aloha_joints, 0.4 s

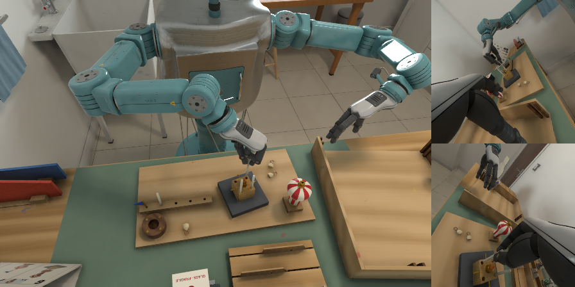R joints 111 23 -81 92 88 -62 10, 572 17 148, 3 4 -100, 50 86 5, 0, tips 15 38 125, 16 55 126, 6 45 65. L joints 82 77 -54 99 127 -69 -53, 509 313 133, 8 -25 -97, -33 91 -26, 96, tips 15 12 123, 21 -106 124, 4 -106 125. Torso joints 159. Base. Camera 942 -124 668, -64 10 -76, 16 99 -1
[1.428, 1.339, -0.942, 1.732, 2.213, -1.209, -0.917, 1.00, 0.015, 0.012, 0.123, 0.021, -0.106, 0.124, 0.004, -0.106, 0.125, 1.933, 0.408, -1.414, 1.605, 1.533, -1.075, 0.183, 0.00, 0.015, 0.038, 0.125, 0.016, 0.055, 0.126, 0.006, 0.045, 0.065, 0.159, 0.000, 0.000, 0.000]

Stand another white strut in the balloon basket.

[1.428, 1.339, -0.942, 1.731, 2.213, -1.209, -0.917, 1.00, 0.015, 0.012, 0.123, 0.021, -0.106, 0.124, 0.004, -0.106, 0.125, 1.927, 0.410, -1.415, 1.608, 1.528, -1.069, 0.183, 0.00, 0.016, 0.046, 0.123, 0.017, 0.047, 0.123, 0.006, 0.045, 0.064, 0.159, 0.000, 0.000, 0.000]
